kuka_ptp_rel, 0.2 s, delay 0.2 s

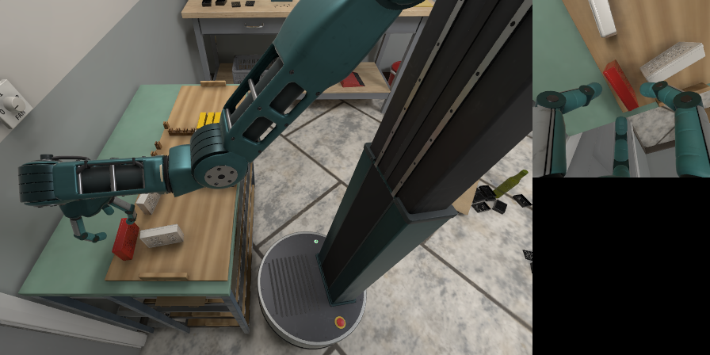R joints -4 34 65 -36 -82 -114, 592 -31 973, -2 0 -100, -47 88 1, 58, tips 0 -38 152, 32 19 153, -32 19 153. Torso joints 832. Base. Camera 259 310 1505, -9 -61 -78, -99 15 -1

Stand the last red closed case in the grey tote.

PTP_REL {A1 -0.15, A2 0.38, A3 -1.99, A4 -0.28, A5 1.17, A6 1.12}
